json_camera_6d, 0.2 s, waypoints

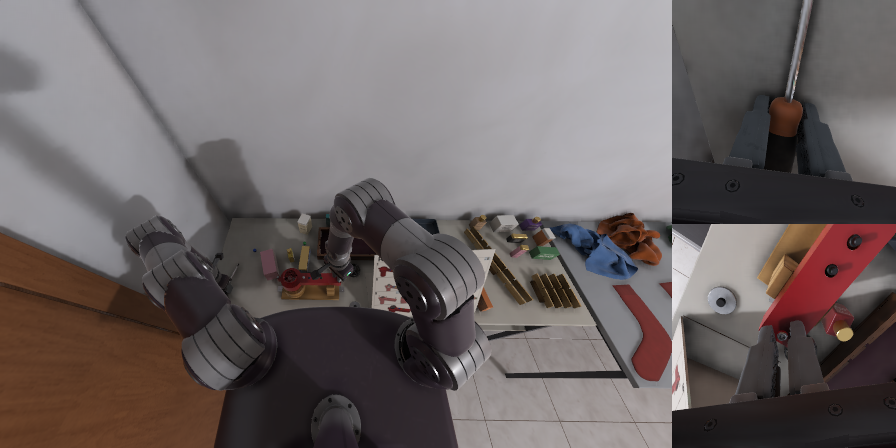R 9 193 849, 1 57 82, -71 -58 41, 14. L -466 272 964, -1 55 83, 97 20 -12, 28. Base. Head 0 56. Camera 1726, 0 -56 -83
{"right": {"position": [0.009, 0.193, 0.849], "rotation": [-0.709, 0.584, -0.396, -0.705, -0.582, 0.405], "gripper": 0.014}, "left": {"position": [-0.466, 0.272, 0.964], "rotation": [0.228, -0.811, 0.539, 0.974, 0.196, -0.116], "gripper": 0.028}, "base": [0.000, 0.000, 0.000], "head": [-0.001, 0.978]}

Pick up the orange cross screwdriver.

{"right": {"position": [0.009, 0.193, 0.849], "rotation": [-0.709, 0.583, -0.396, -0.705, -0.582, 0.406], "gripper": 0.014}, "left": {"position": [-0.465, 0.272, 0.964], "rotation": [0.228, -0.811, 0.540, 0.974, 0.195, -0.117], "gripper": 0.016}, "base": [0.000, 0.000, 0.000], "head": [-0.002, 0.978]}
